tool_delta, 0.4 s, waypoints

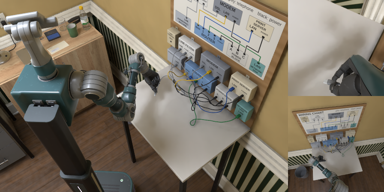R -20 1172 1032, 39 53 -75, 33 69 65, 0, tips 14 34 124, 16 55 125, 6 44 66, -9 40 58, -21 40 53. Base. Camera 1248, -6 76 65, 100 8 0

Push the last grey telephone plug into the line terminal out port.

R472474464487503528501t505521492i504481491m500500498r499501499l500500499 B500500500
